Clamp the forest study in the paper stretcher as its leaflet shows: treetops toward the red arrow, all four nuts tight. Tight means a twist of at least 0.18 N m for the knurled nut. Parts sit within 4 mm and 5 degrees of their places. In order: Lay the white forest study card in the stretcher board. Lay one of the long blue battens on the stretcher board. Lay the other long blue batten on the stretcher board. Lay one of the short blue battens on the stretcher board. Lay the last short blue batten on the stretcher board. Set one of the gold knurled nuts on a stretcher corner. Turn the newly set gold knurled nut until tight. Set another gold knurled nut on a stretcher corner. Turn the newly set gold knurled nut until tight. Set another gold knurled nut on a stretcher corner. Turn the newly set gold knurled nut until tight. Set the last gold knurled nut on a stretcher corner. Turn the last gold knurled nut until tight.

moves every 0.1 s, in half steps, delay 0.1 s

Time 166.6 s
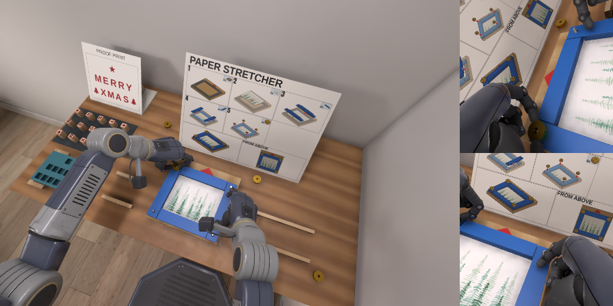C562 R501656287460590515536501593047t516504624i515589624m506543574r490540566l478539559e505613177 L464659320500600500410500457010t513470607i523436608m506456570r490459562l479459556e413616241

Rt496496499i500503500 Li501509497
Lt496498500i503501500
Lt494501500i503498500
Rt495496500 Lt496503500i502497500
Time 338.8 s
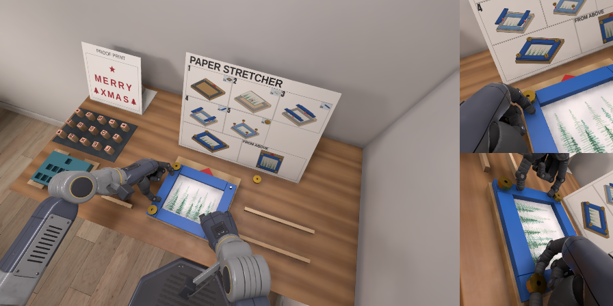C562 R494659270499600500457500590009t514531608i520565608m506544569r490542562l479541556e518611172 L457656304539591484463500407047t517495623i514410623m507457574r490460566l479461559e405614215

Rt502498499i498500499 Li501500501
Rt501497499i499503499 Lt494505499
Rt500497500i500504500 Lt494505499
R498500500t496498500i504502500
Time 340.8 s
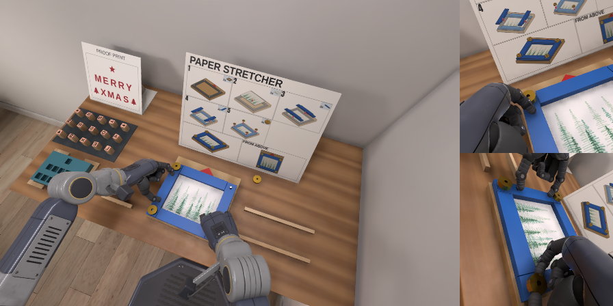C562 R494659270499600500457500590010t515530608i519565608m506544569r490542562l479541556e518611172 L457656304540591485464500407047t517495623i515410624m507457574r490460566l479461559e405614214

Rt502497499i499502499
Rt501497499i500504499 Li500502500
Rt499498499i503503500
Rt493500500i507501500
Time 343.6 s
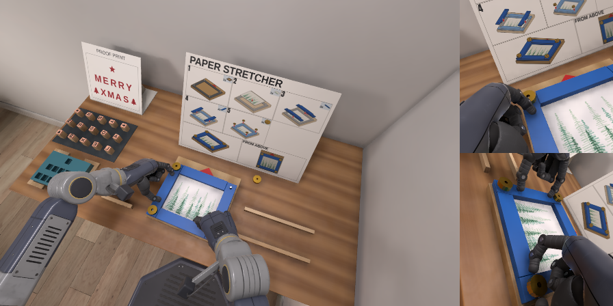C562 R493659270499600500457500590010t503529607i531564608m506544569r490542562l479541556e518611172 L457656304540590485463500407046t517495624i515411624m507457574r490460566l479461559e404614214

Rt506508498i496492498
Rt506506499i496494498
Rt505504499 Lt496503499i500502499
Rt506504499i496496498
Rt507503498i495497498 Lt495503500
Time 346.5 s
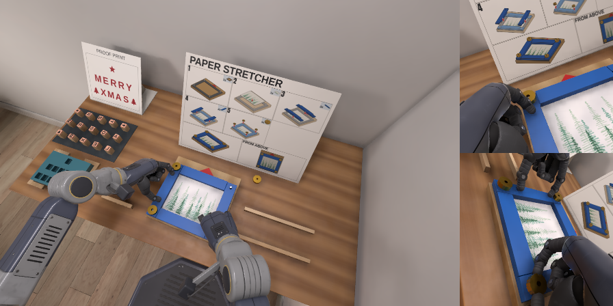C562 R494659270499600500457500590008t512531608i522564608m506544569r490542562l479541556e518611172 L457656304539591484463500407047t517495624i515410624m507457574r490460566l479461559e405614215

Rt503498499i498499499
Rt501498499i499502499 Lt493505500
Rt501497500i500504500 Li500502500
Rt499497500i501503500
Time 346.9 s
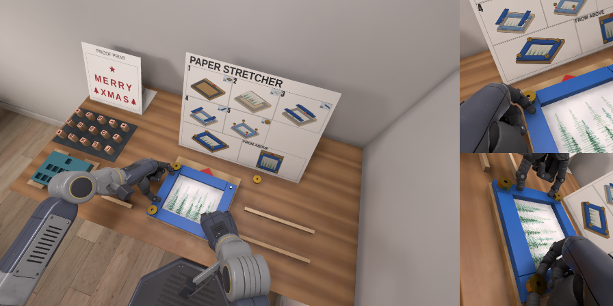C562 R494659270499600500457500590012t517528607i518565608m506544569r490542562l479541556e518611172 L457656304540590484464500407047t517496624i515410624m507457574r490460566l479461559e405614214

Rt495499500i506501500 Lt494505499
Rt489501500i510498500
Rt487503500i511495500
Rt491504500i507495500 Li500501500
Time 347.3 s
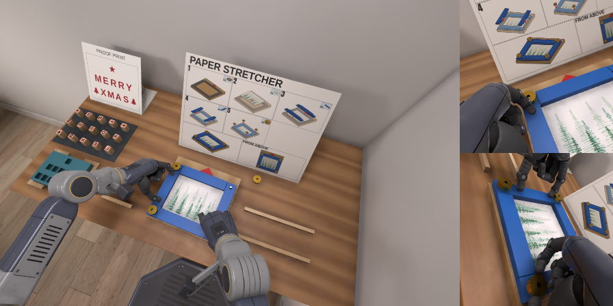C562 R493659270499600500457500590015t512526607i524568608m506544569r490542562l479541556e518611172 L457656304540590484463500407047t517496624i515411624m507457574r490460566l479461559e405614215

Rt498506499i502494499
Rt503508498i497493498
Rt506508498i496492498
Rt506505499i496495498
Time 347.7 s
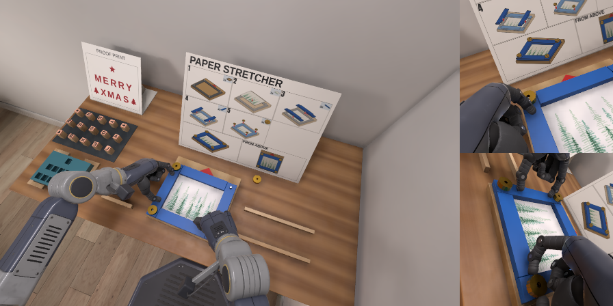C562 R494659270499600500457500590005t504532607i530560607m506544569r490542562l479541556e518611172 L457656304540590484463500407047t517496623i515411624m507457574r490460566l479461559e405614214

hold
Rt506503499i495496498 Lt494504499
Rt507503498i495497498
Rt508503498i494497498
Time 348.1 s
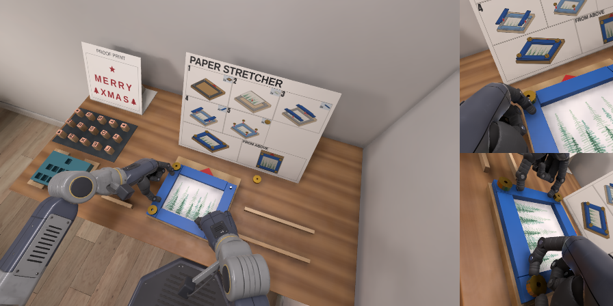C562 R494659270499600500457500590005t507533607i528560608m506544569r490542562l479541556e518611172 L457656304540591484463500407047t517496623i515411624m507457574r490460566l479461559e405614214

Rt509503497i495496497 Lt495503500
Rt509503497i495495497
Ri496494497 Lt495502500
Rt506504497
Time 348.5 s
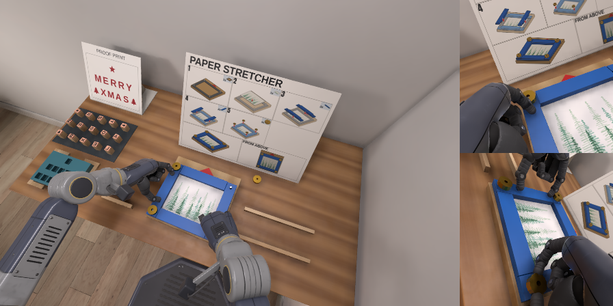C562 R494659270499600500457500590009t513531608i522564608m506544569r490542562l479541556e518611172 L457656304540591485463500407047t517496623i515410624m507457574r490460566l479461559e405614214

Rt502498499i498500499 Lt495502500
Rt501497499i499503499
Rt500497500i500504500 Lt495501500
Rt496498500i504503500
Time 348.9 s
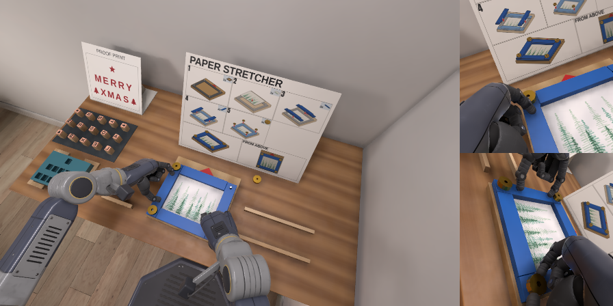C562 R494659270499600500457500590012t517528607i518566607m506544569r490542562l479541556e518611172 L457656304540591484463500407047t517495623i515410624m507457574r490460566l479461559e405614214

Rt491500500i509500500 Li500502501
Rt488502500i512496500
Rt489503500i509495500
Rt495505500i504494500
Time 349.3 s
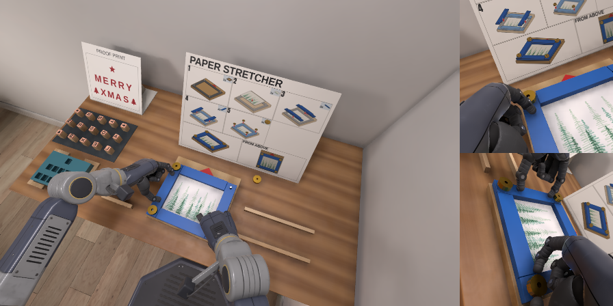C562 R493659270499600500457500590014t509527607i526567608m506544569r490542562l479541556e518611172 L457656304540591485463500407047t517495623i515410624m507457574r490460566l479461559e404614214

Rt501507499i498493499
Rt506509498i496492498
Rt506506499i496494498 Lt494501500
Rt506505499
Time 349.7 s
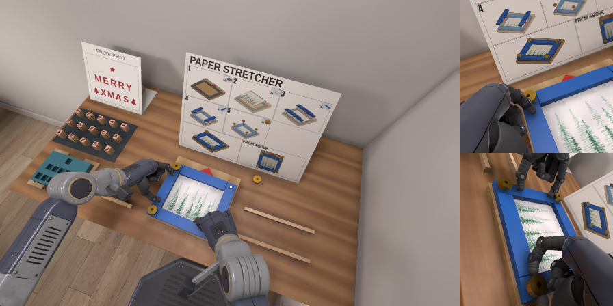C562 R493659270499600500457500590005t505532607i529560607m506544569r490542562l479541556e518611172 L457656304540591485464501407047t517495623i515410625m507457574r490460566l479461559e404614214

Rt506504499i496496498 Li499502499
Rt507504498i495496498
Rt507504497i494496497
Rt508503497i494496497 Lt496502500i500502500
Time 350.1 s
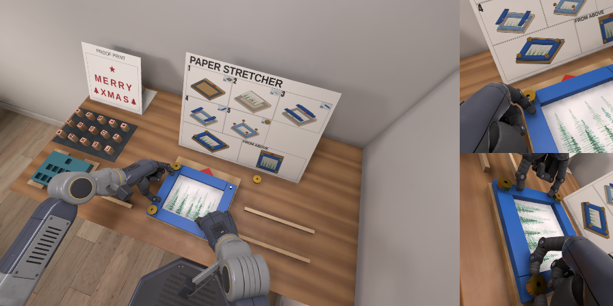C562 R494659270499600500457500590006t507532608i527561608m506544569r490542562l479541556e518611172 L457656304540590485463500407046t517495623i515411624m507457574r490460566l479461559e404614214

Rt509503497i495495497
Rt508503497i495494497
Rt507504497 Lt494502501
Rt503498499i497499499
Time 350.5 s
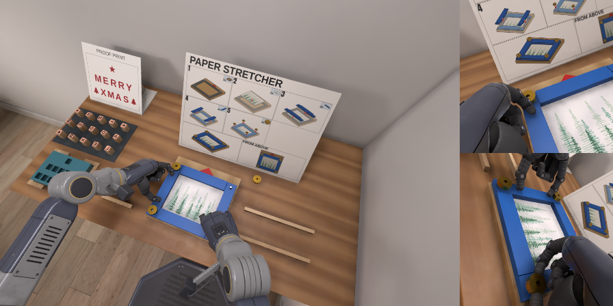C562 R494659270499600500457500590009t514530608i520565608m506544569r490542562l479541556e518611172 L457656304539591484463500407046t517495623i515411624m507457574r490460566l479461559e405614214

Rt502497499i499502499
Rt501497499i500504499 Lt494502500i500500501
R498500500t499498500i503503500
Rt494499500i507501500 Lt495503499
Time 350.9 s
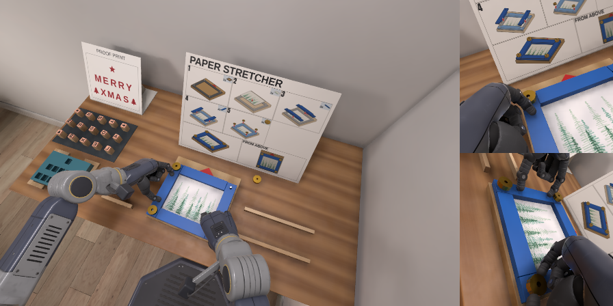C562 R494659270499600500457500590014t517527607i518567607m506544569r490542562l479541556e518611172 L457656304539590484463499407045t517495624i515412624m507457574r490460566l479461559e405614215

Rt489501500i511497500 Li500499500
Rt488503500i511495500 Li500499500
Rt492505500i506495500
Rt499506499i501494499 Lt495504500i500498500
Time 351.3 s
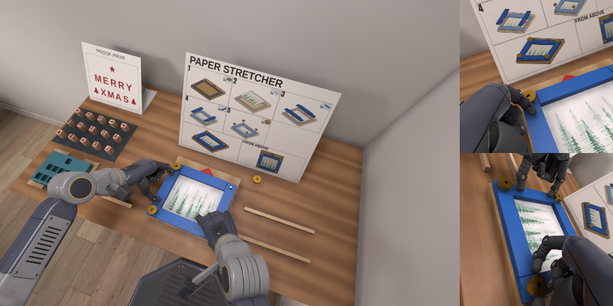C562 R493659270499600500457500590013t507527607i529565607m506544569r490542562l479541556e518611172 L457656304540590485464500407046t517495624i515412624m507457574r490460566l479461559e404614214

Rt504508499i496492499
Rt505508498i495492498
Rt505505499i496495498 Lt495505499
Rt506504499 Li500497499
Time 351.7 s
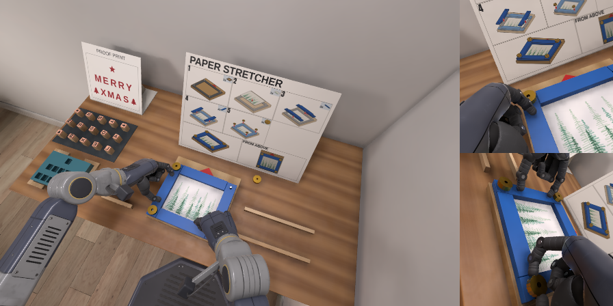C562 R494659270499600500457500590004t505533607i529559608m506544569r490542562l479541556e518611172 L457656304540591485464500407046t517495624i515412624m507457574r490460566l479461559e405614214

Rt507503499i496497498
Rt507503498i495497498
Rt508503497i494497497 Li499498500
Rt508503497i494496497 Lt495504500
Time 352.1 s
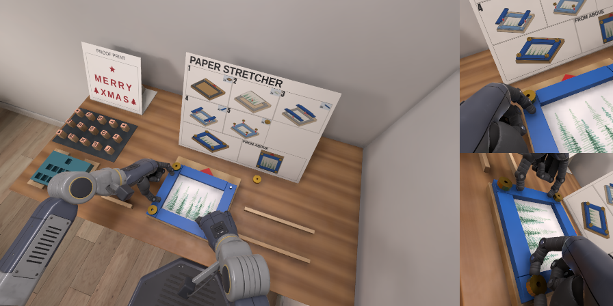C562 R494659270499600500457500590006t508532608i526562608m506544569r490542562l479541556e518611172 L457656304539591484463500407047t517495623i515410624m507457574r490460566l479461559e405614214

Rt508503497i495495497
Rt507504497i496494497 Lt495503500
Li500499500
Rt502498499i498501499
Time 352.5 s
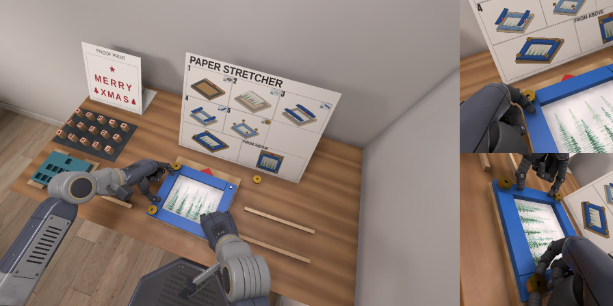C562 R494659270499600500457500590009t515530608i519565608m506544569r490542562l479541556e518611172 L457656304539591484463500407047t517495623i515410624m507457574r490460566l479461559e405614214

Rt501496499i500504500 Li500500501
Rt500496499i501504500 Lt495503500
Rt495498500i505502500 Lt495502500
Rt490501500i510498500
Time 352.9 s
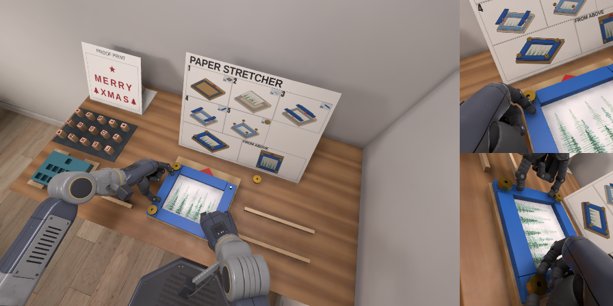C562 R494659270499600500457499590015t517526607i518568608m506544569r490542562l479541556e518611172 L457656304540591485463500407047t517495623i515410624m507457574r490460566l479461559e404614214

Rt487503500i512495500
Rt490504500i508495500
Rt496505500i502495500 Li499500499
Rt503507499i498493498 Lt494502500
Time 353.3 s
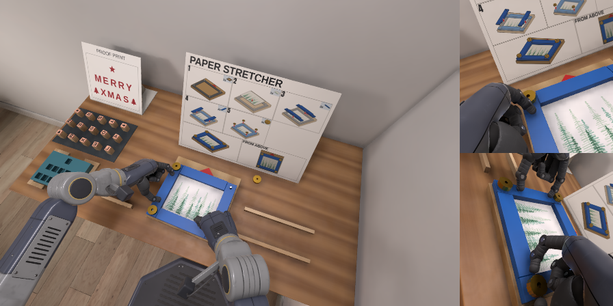C562 R493659270499600500457500590011t504528607i530564608m506544569r490542562l479541556e518611172 L457656304540591485464501407047t517495623i515410625m507457574r490460566l479461559e404614214

Rt506508499i496492498
Rt506506499i496494498 Li500501500
hold
Rt506504498i496496497
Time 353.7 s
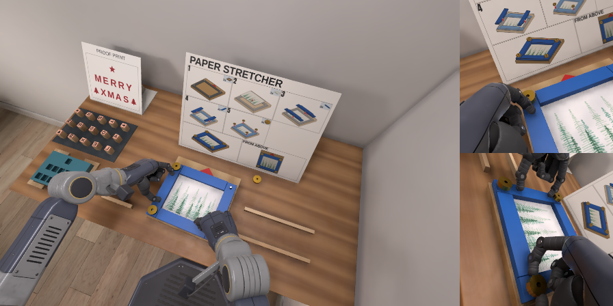C562 R494659270499600500457500590005t506532607i529560608m506544569r490542562l479541556e518611172 L457656304540590484463500407047t517495623i515410624m507457574r490460566l479461559e405614214

Rt507504498i495496498
Rt508503498i494497498 Li500502500
Rt509503498i494496498
Rt508503497i494495497
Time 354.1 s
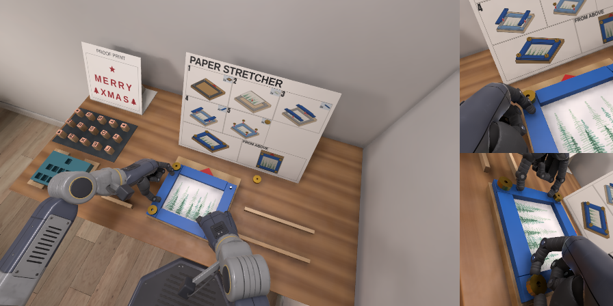C562 R494659270499600500457500590007t509532608i526562608m506544569r490542562l479541556e518611172 L457656304540591484463500407047t517495623i515410624m507457574r490460566l479461559e405614214

Rt508504497i495494497
Li500501501
Rt503498499i498500499
Rt502497499i500503499 Li500501501
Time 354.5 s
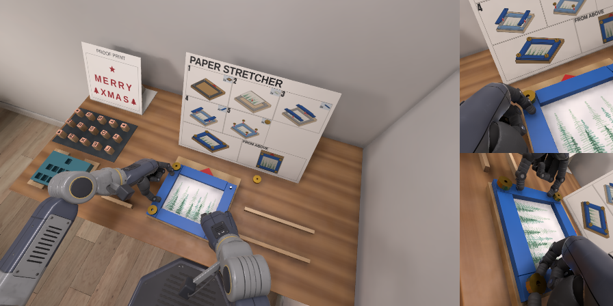C562 R494659270499600500457500590010t516530608i518565608m506544569r490542562l479541556e518611172 L457656304539591484463500407047t517495623i515411624m507457574r490460566l479461559e405614214

Rt501496499i500504499
Rt498498500i504502500
Rt492500500i508500500
Rt488502500i512497500 Lt494502500i500501500
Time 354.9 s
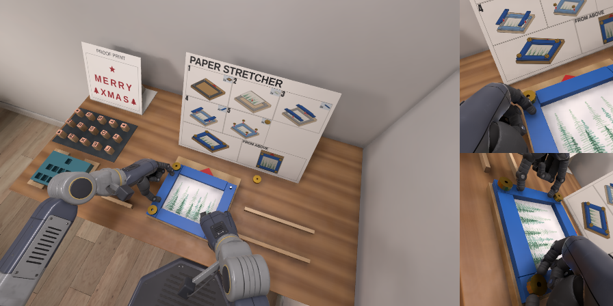C562 R493659270499600500457500590016t517526607i518568607m506544569r490542562l479541556e518611172 L457656304540590485464500407046t517495623i515411624m507457574r490460566l479461559e404614214

Rt488503500i510495500
Rt494504500i505494500
Rt500507499i499493499 Lt496503500
Rt505509499i496492498
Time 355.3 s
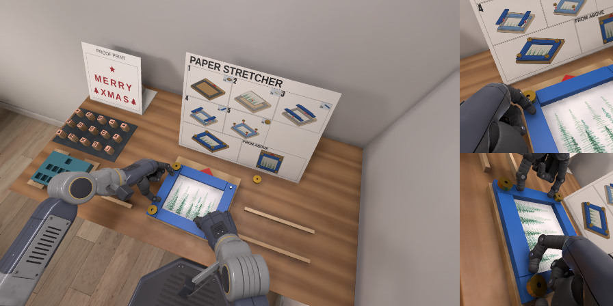C562 R493659270499600500457500590010t504529607i531563608m506544569r490542562l479541556e518611172 L457656304540590485464500407046t517495623i515411624m507457574r490460566l479461559e404614214

Rt506507499i495493498
Ri496495498 Lt495503500
Rt506504498i496496498
Rt507504498i496496498
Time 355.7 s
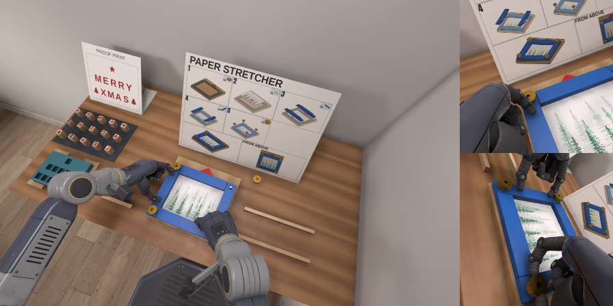C562 R494659270499600500457500590005t506533608i528560608m506544569r490542562l479541556e518611172 L457656304540591485463500407046t517495623i515411624m507457574r490460566l479461559e404614214

Rt508503498i495497498 Li499500499
Rt508503497i494496497 Lt495504500
Rt508503497i494496497
Rt508503497i495495497
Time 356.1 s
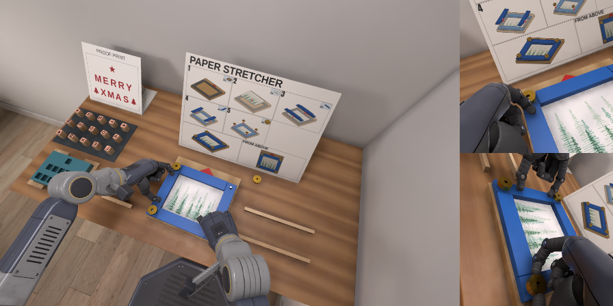C562 R494659270499600500457500590007t510532608i524563608m506544569r490542562l479541556e518611172 L457656304539591484463500407046t517495624i515411624m507457574r490460566l479461559e405614214

Rt507504497
Rt503498499i497499499 Li500500501
Rt502497499i499502499 Lt496505500
Rt501496499i500504499
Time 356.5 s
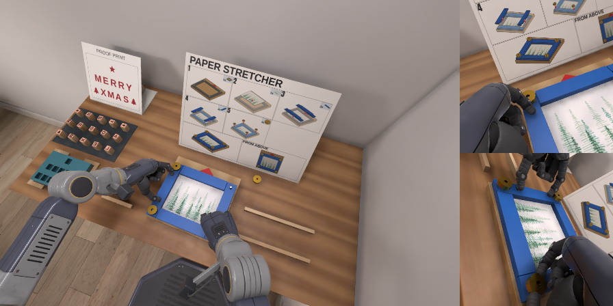C562 R494659270499600500457500590010t517529608i518565608m506544569r490542562l479541556e518611172 L457656304539591484463500407046t517495624i515411624m507457574r490460566l479461559e405614215

R498500500t499498500i502503500 Li500499500
Rt494499500i506501500
Rt489501500i510498500 Lt495506499i500499500
Rt487503500i511496500
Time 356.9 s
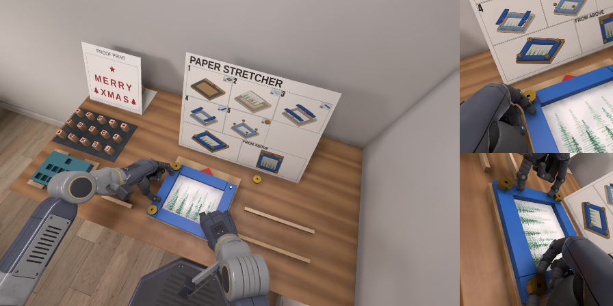C562 R493660270499600500457500590015t516526607i520568607m506544569r490542562l479541556e518611172 L457656304540591484463500407046t518495624i515412624m507457574r490460566l479461559e405614214

Rt491504500i507495500
Rt498506500i502494500 Lt493505500i500498500
Rt503508499i497492499 Lt494505500
Rt505508498i495492498
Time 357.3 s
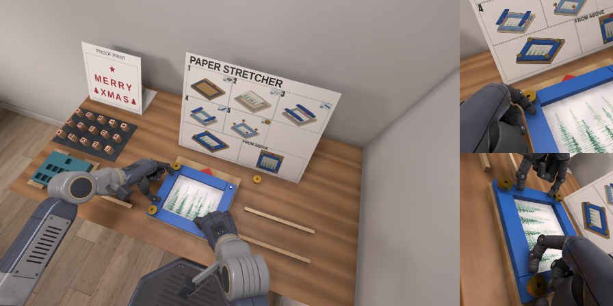C562 R493660270499600500457500590009t503530607i531563607m506544569r490542562l479541556e518611172 L457656304540591485463500407047t517496624i515412624m507457574r490460566l479461559e405614214

Rt506505499 Lt493505500
Ri496496498 Lt493505499
Rt506504498
Rt507504498i495497498 Lt494506499
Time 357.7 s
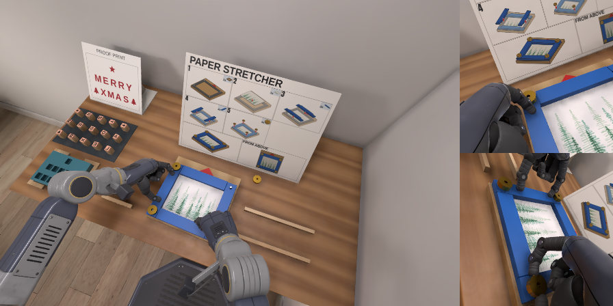C562 R494659270499600500457500590005t506532607i528560608m506544569r490542562l479541556e518611172 L457656304540590484463500407047t517495624i515410624m507457574r490460566l479461559e405614214

Rt508503497i494497497
Rt509503497i494496497
Rt509503497i495495497 Lt493506499
Ri496494497
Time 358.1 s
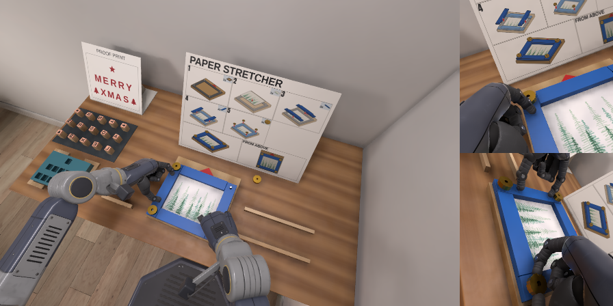C562 R494660270499600500457500590008t511531608i523564608m506544569r490542562l479541556e518611172 L457656304540591484464500407047t517496624i515410624m507457574r490460566l479461559e405614214

Rt506504497
Rt502498499i498500499 Lt494505500
Rt501497499i499503499 Lt494504500i500500499
R496500500t500497500i500504500
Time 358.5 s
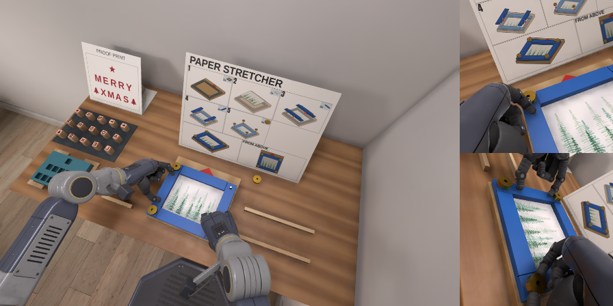C562 R494660270499600500457500590011t517529607i518565608m506544569r490542562l479541556e518611172 L457656304540591484464500407048t517496623i515410624m507457574r490460566l479461559e405614214

Rt496498500i504502500 Li500501500
Rt491500500i509499500
Rt488502500i512496500
Rt489503500i509496500
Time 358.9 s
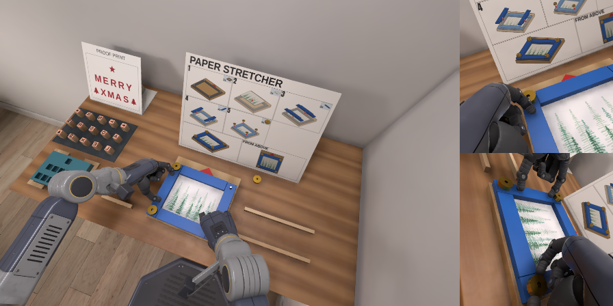C562 R493660270499600500457500590015t513526607i522568608m506544569r490542562l479541556e518611172 L457656304539590484463499407047t517496624i515411624m507457574r490460566l479461559e405614215

Rt495505500i504495500
Rt502507499i499493499
Rt505509498i496491498
Rt506506499
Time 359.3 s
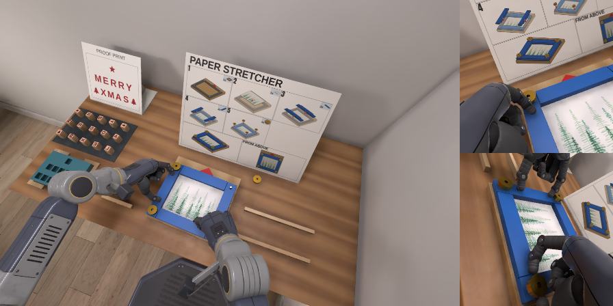C562 R493660270499600500457500590007t504531607i530561607m506544569r490542562l479541556e518611172 L457656304540590484464500407047t517496624i515411624m507457574r490460566l479461559e405614214

Ri496496498
Rt506504499
Rt507503498i495497498 Lt493505499
Rt508503497i495497497
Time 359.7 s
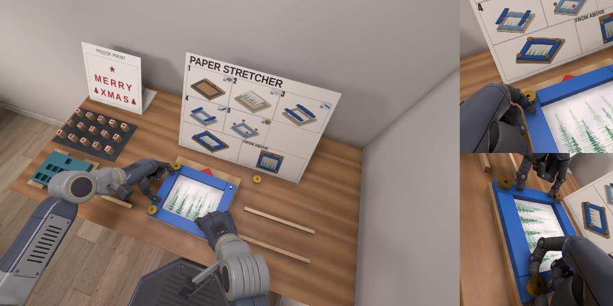C562 R494660270499600500457500590005t506532608i528560608m506544569r490542562l479541556e518611172 L457656304540590484464500407047t517496624i515411624m507457574r490460566l479461559e405614214

Rt508503497i494496497
Rt508503497i494495497
Rt508503497i495494497
Ri497494497
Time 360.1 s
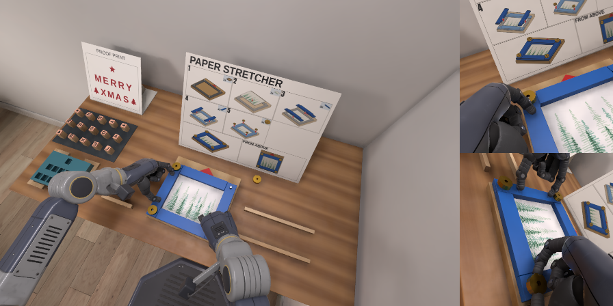C562 R494660270499600500457500590008t512531608i522564608m506544569r490542562l479541556e518611172 L457656304540591484464500407047t517496623i515411624m507457574r490460566l479461559e405614214

Rt503498499i498499499 Lt494504499i499500501
Rt501497499i499502500
Rt501496500i500504500
Rt498498500i502503500 Lt496503500
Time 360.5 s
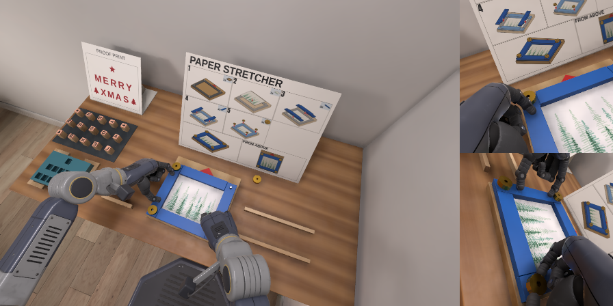C562 R494660270499600500457500590012t517528607i518565608m506544569r490542562l479541556e518611172 L457656304540591485464500407048t516496623i515411624m507457574r490460566l479461559e404614214

Rt493500500i507501500 Lt496502500
Rt488502500i511497500 Lt495502500
Rt488503500i511495500 Lt495502500
Rt493504500i506495500 L499516492498500502500t495501500
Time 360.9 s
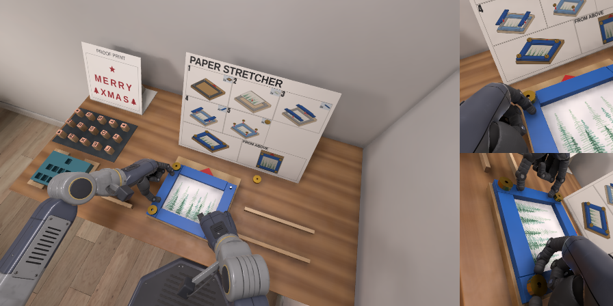C562 R493660270499600500457500590014t510526607i525567608m506544569r490542562l479541556e518611172 L457656304540591485463501407047t517496623i515410625m507457574r490460566l479461559e404614214

Rt499506499i500494499 Li500501499
Rt504508499i496492498 L499516494t494501500i500501499
Rt505508498i495492497
Rt506505499i497495498
